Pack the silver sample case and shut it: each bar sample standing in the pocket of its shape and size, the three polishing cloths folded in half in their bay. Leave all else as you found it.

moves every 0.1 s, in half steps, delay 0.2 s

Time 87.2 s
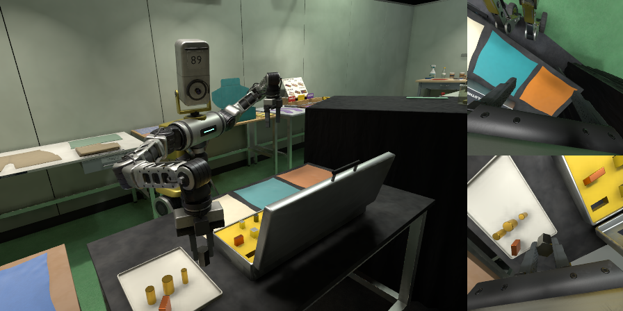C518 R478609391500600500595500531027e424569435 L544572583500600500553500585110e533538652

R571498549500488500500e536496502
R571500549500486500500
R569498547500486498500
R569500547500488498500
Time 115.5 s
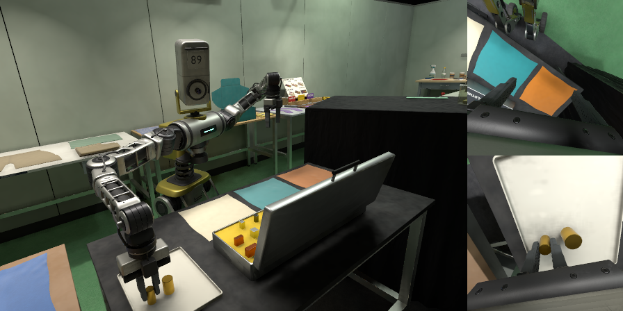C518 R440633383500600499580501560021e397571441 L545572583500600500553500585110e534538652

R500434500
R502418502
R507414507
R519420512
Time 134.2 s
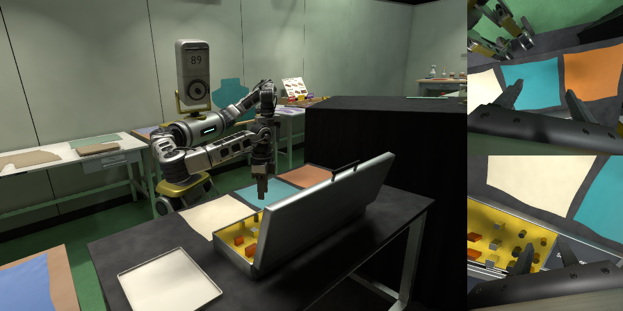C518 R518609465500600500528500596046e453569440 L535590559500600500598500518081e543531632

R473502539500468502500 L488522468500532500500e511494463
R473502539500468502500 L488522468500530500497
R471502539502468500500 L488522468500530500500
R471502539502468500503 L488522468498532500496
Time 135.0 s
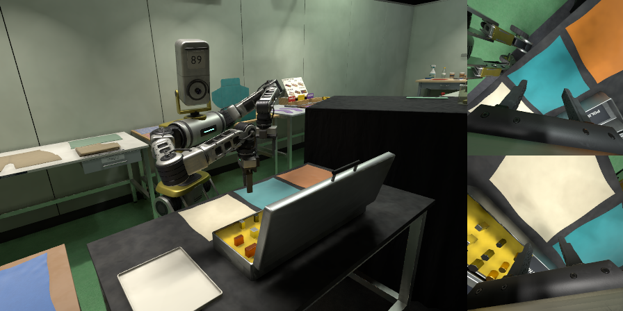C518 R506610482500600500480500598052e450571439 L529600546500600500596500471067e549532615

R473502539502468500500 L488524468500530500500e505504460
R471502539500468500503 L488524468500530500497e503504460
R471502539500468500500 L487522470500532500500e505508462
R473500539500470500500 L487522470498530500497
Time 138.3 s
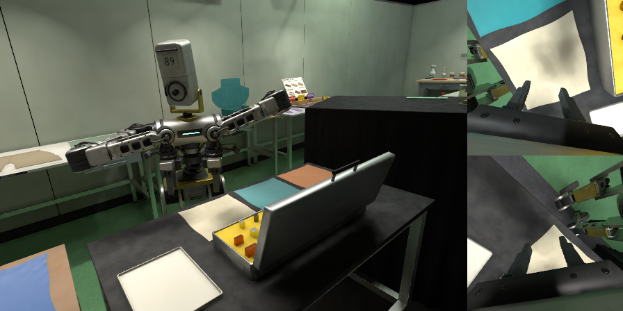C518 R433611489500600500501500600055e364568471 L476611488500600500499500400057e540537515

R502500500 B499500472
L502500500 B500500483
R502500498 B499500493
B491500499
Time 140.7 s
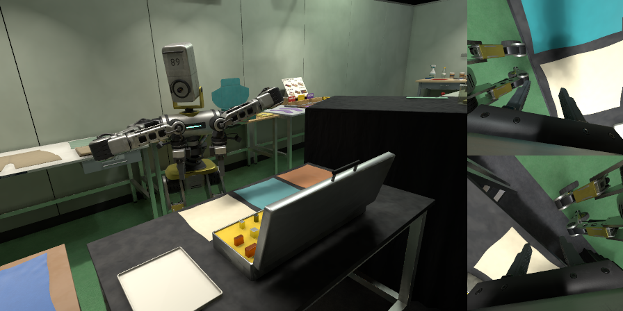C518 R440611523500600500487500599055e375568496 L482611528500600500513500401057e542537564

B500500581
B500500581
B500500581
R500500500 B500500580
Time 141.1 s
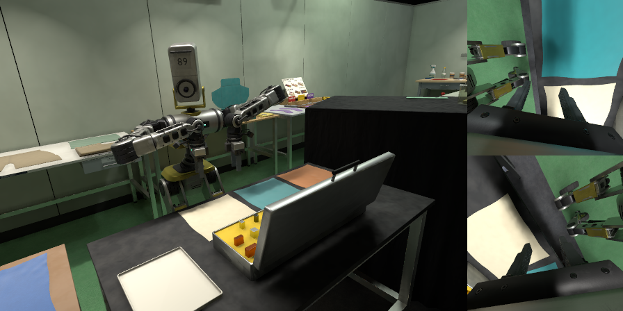C518 R461611527500600500461500592055e409568482 L500611543500600500539500408057e549537597

B500500578
B500500574
B500500570
B500500565
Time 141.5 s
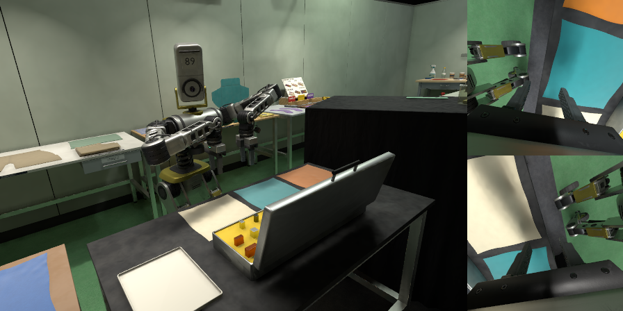C518 R478611534500600500440500580055e438568478 L512611560500600500560500420057e547537623

B500500559
B500500551
L498500498 B500500543
B500500536
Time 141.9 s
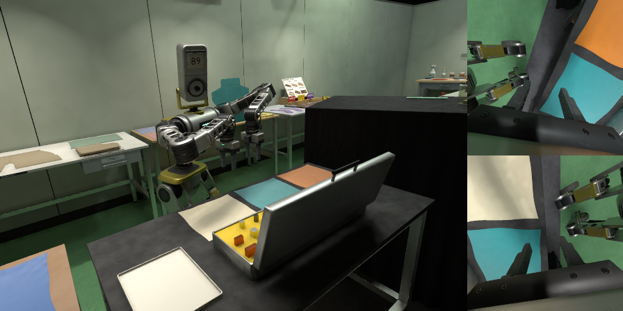C518 R489611542500600500427500568055e455568480 L518611573500600500573500431057e543537639

B500500527
B500500518
R498500498500502500500 L500500498 B501500509
B506500502
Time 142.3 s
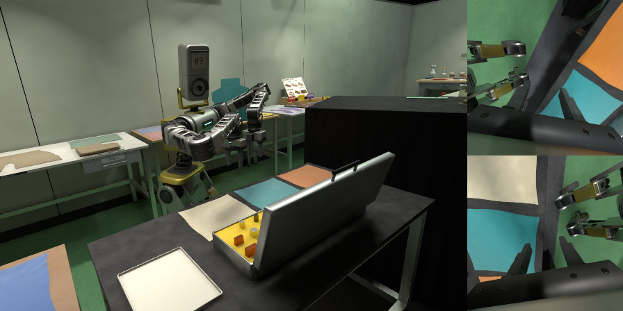C518 R496611549500600500420500559055e470568483 L521611583500600500580500440057e537537651

B519500499
B535500499
B547500500
B552500501
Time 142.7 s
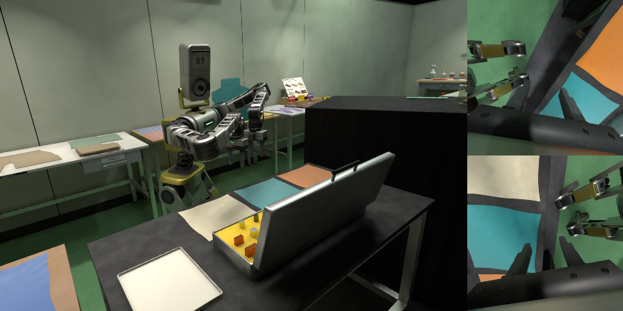C518 R498610548500600500420500559055e473568482 L523610582501600500581500441057e540537650

B551500501
B543500500
B530500500
B513500499
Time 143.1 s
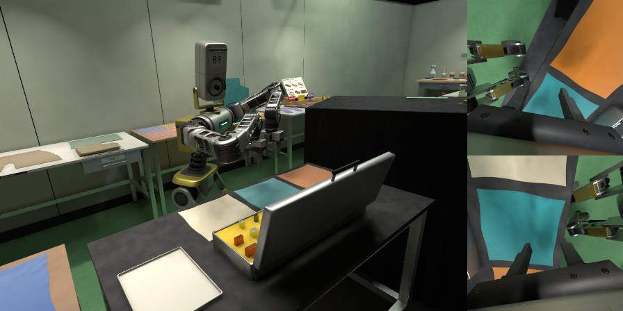C518 R521611539500600500420500559055e497568472 L546611574500600500581500441057e564537640

B504500491
B504500475
B509500458
L502502496 B513499445
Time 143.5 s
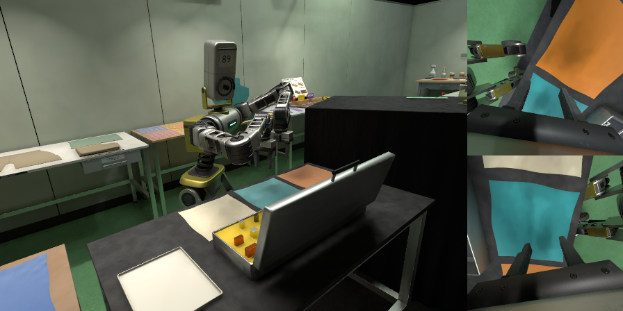C518 R526611537500600500420500560055e500568471 L551611571500600500580500440057e568537638

R500500498 B515499439
B516499439
B514500447
B510500460
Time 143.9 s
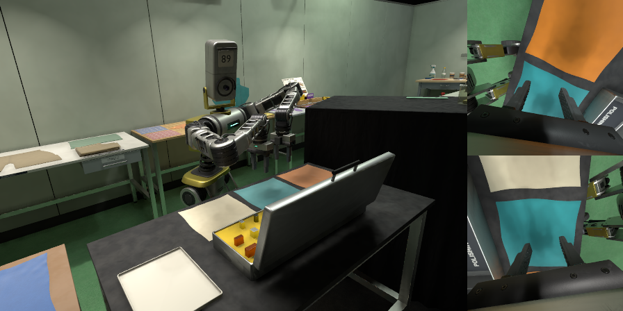C518 R522611526500600500430500572055e486568465 L552611556500600500570500429057e579537620

B505500478
hold
R502500502 L500500502
hold
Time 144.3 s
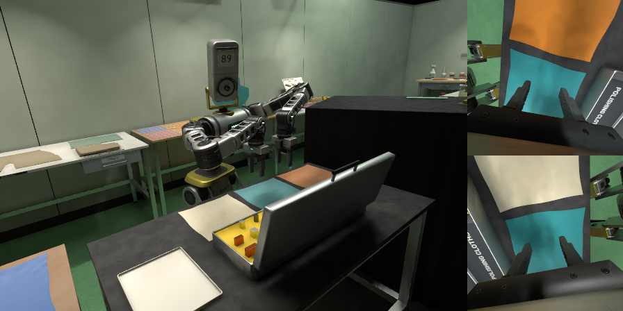C518 R518611518500600500440500580055e474568462 L551611544500600500561500421057e586537604

hold
hold
hold
hold
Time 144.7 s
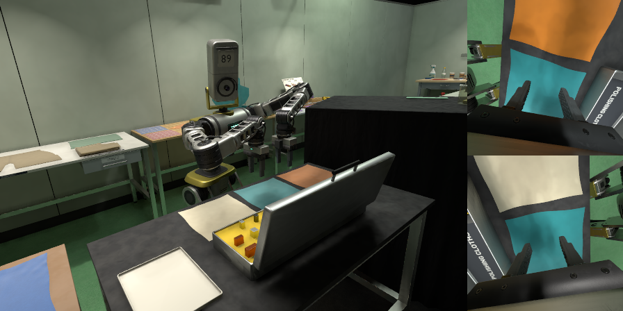C518 R518611518500600500439500580055e475568462 L551611544500600500561500421057e586537604

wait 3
R498518500 L500518498500502500500
R498540500500502500500 L500540496
R496564498500504500500 L501564494500504500500
R496578498500506500500 L503578492500506500500
R496586498500506500500 L501586490500506500500e504540468
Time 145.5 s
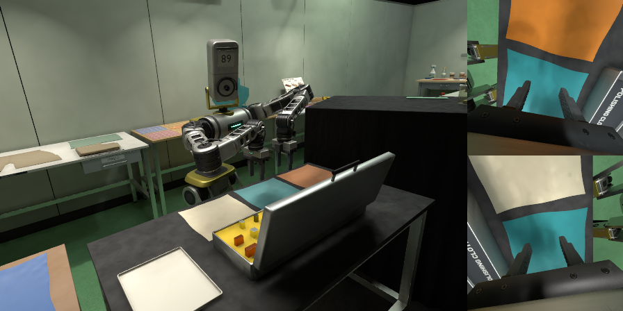C518 R518617518500600500440500580055e474570462 L551617544500600500560500420057e586539603

R496582498500506500500 L501584492500506500500e502538470
R496562500 L501564494
R498542500 L500540498
R500526500 L502524500
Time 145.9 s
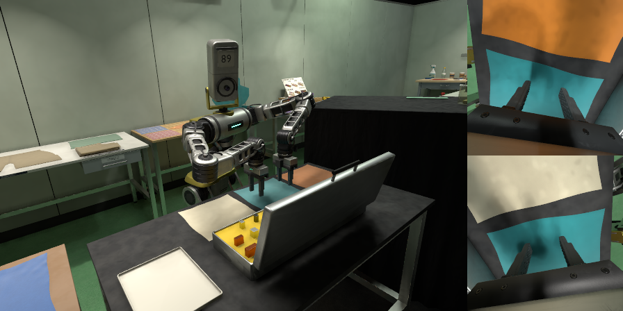C518 R517634518499600500444499583055e471580462 L552635542500600501556501417057e587548597

R500518500 L502516500498502500500
R500512500 L500512500
R500508500 L500510500500500500500
L500510500502500500497
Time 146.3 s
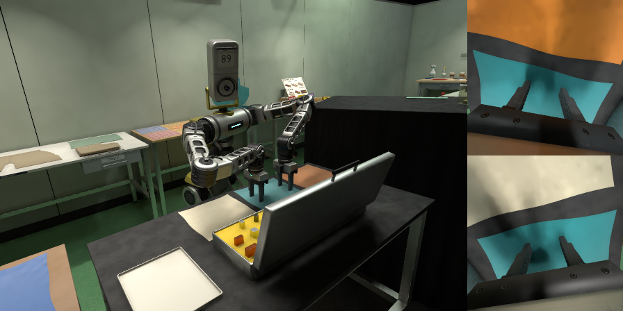C518 R517639518500600500444500583055e470583463 L552639542500600500556500417057e588552595

R500510500 L500510500500500500500
hold
hold
hold
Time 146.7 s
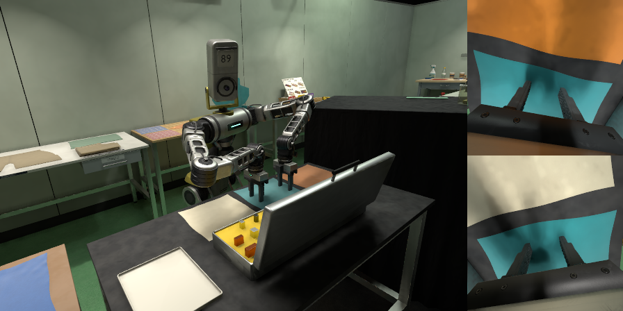C518 R517639518500600500444500583055e470583463 L552639542501600500556500417055e588552595

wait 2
R500506500 L500508500
R500504500500500500496 L500504500500500500497
hold
L500504500500500500497
hold
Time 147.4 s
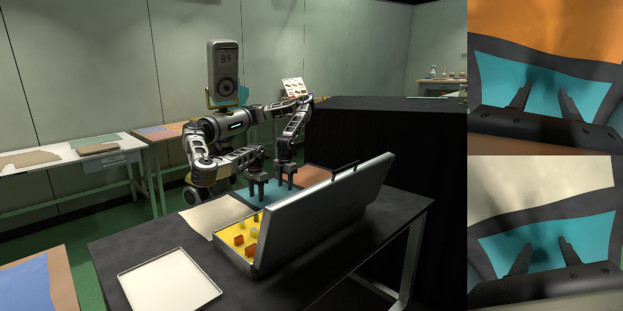C518 R517639518500600500444500583052e470583463 L552639542500600500556500417052e588552595

R500504500500500500494 L500504500500500500495
hold
R500504500500500500497
hold
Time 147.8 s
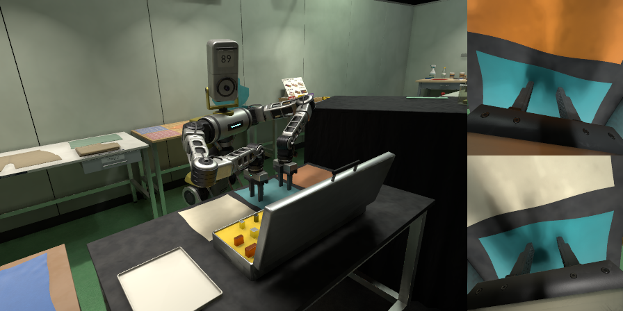C518 R517639518500600500444500583046e470583463 L552639542501600500556500417045e588552595

R500504500500500500496 L500504500500500502494
hold
R500504498500500500497
hold
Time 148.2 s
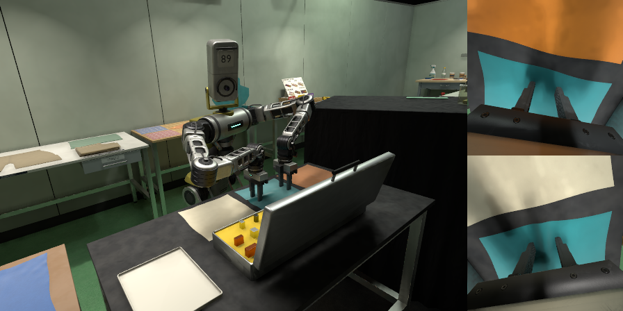C518 R517639518500600500444500583040e470583463 L552639542500600500556500417040e588552595

hold
R500504498500502500496 L500504500500500500493
hold
R500504500500500500497
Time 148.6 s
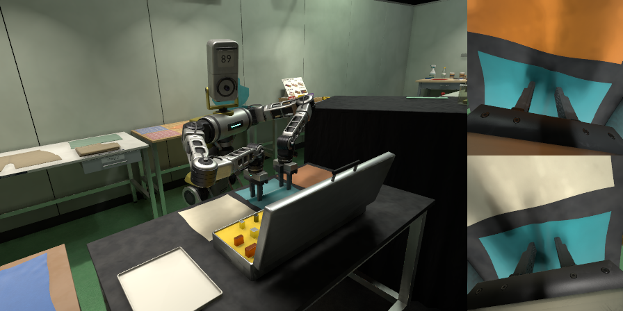C518 R517639518500600500444500583034e470583463 L552639541500600500556500417033e588552595

hold
R500504500500500502495 L500504500500500500494
hold
hold
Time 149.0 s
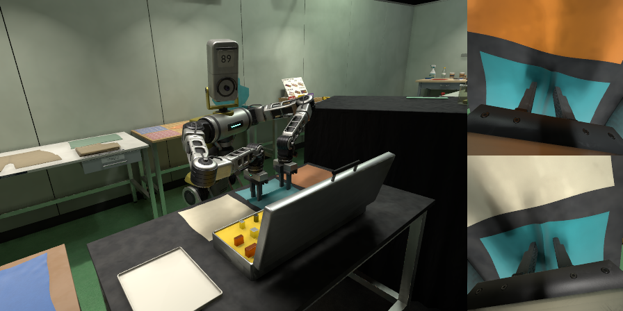C518 R517639518500600500444500583027e470583462 L552639541500600500556500417028e588552595

R500504500500500500494 L500504500500500500494
hold
L500504500500500500497
hold
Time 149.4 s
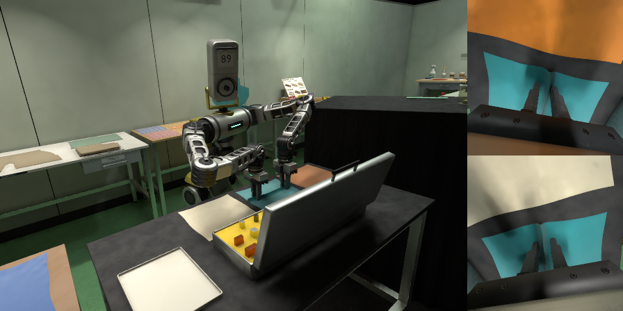C518 R517639518500600500444500583022e470583463 L552639542500600500556500417022e588552595

R500504500500500500494 L500504500500500500496
hold
R498504500500500500497 L502504500500500500497
hold
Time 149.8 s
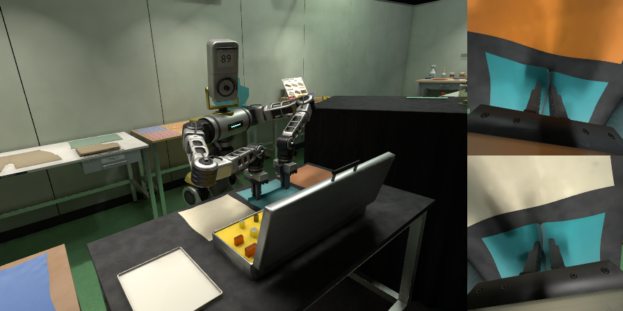C518 R517639518500600500444500583016e470583463 L552639542500600500556500417016e588552595

hold
R500504498500500502496 L502504500502500500496
hold
R500504498500500500500 L500504500500500500497
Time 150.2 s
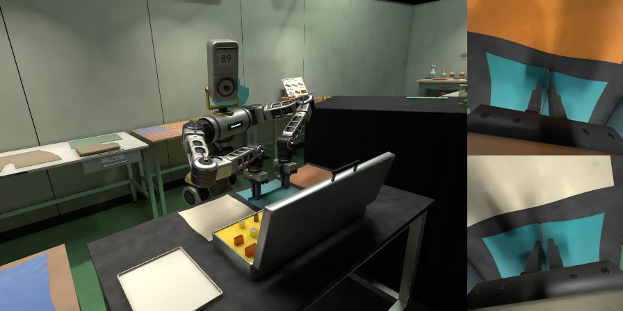C518 R517639518500600500444500583009e470583463 L552639542500600500556500417010e588552595

hold
L500504502500500500505
hold
R500504498500500500497 L500504502502500500497
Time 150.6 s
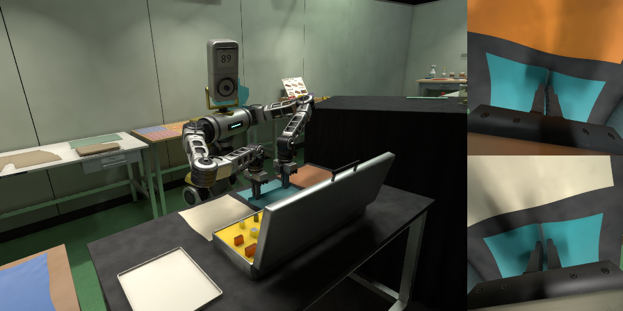C518 R517639518500600500444500583009e470583463 L552639541500600500556499417005e588552595

hold
hold
hold
L500504500500500500495
R500504500500500502495
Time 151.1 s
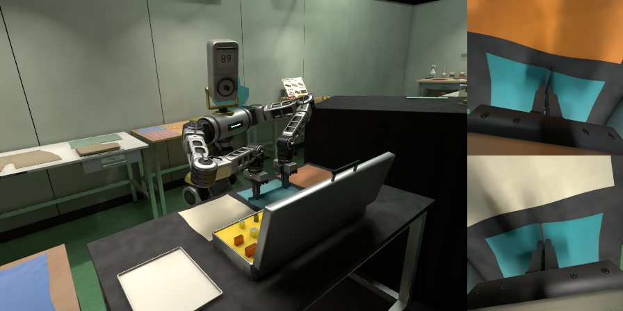C518 R517639518500600500444500583004e470583462 L552639541500600500556500417004e588552595

L500504502
R500504500500500500500
hold
hold
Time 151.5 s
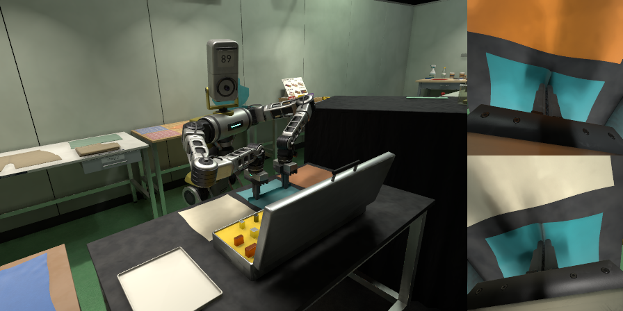C518 R517639518500600500444500583002e470583463 L552639541501600500556499417002e588552595

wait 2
R498494500 L500494502
R498480500 L500482502
R500464500 L500464500
R500454500 L500454500
R500450500 L500450500e496468514
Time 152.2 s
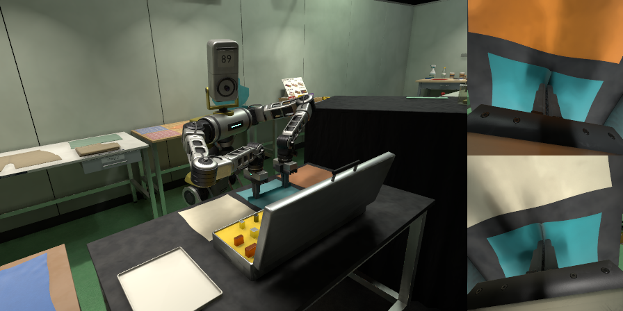C518 R517638518500600500444500583002e470583462 L552638542500600500556500417002e588551595

R500450500 L500450500e496468514
R500450500 L500450500e496472514
R500452500 L500450500e496476514
R500452500 L500452500e496476514
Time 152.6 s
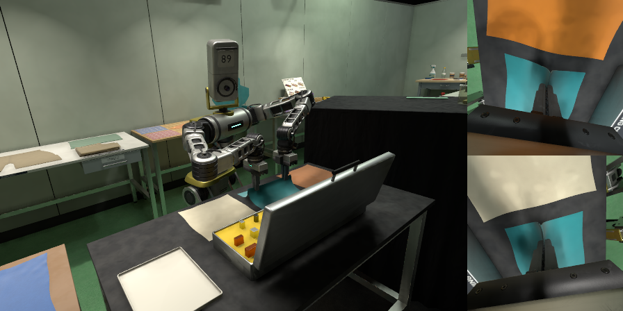C518 R517627518500600500444500583002e471577462 L552627542500600500556500417002e587545598

R500450500 L500452500e496478514
R502450498 L502450498e494478513
R503450494498498500500 L502448496498498500500e492476513
R503448490496498498500e502460500 L503448492496498498500e495486507
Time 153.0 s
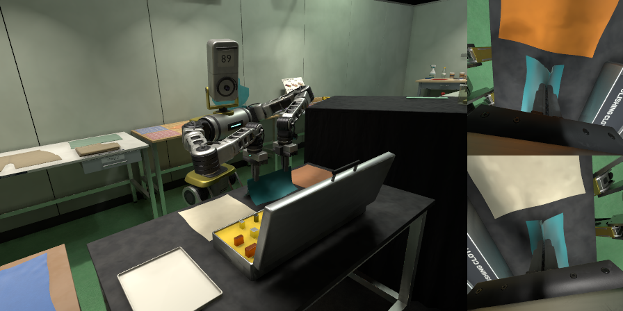C518 R517616518500600500444500583002e473572461 L552616542500600500556500417002e586540601

R505446489495498495500e498450500 L503448490495498495500e493476511
R506452487494498497500e494448501 L505452493494496497500e489472511
R506460487494498497500e494460501 L505458493494496497500
R505470491494498497500 L503468492496498498500
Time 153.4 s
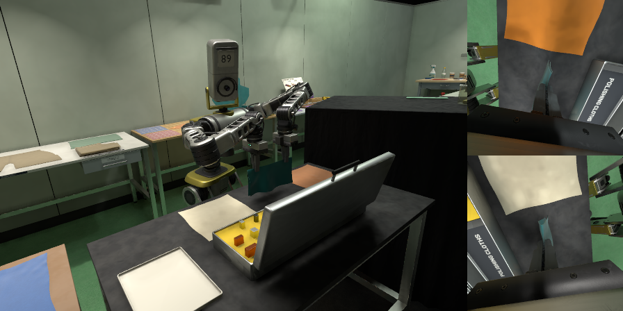C518 R517605516502600498443503582002e473563461 L552605540502600498557497418002e585535604

R503478492496498498500 L503478494
L502490498
R500496498
R500500500
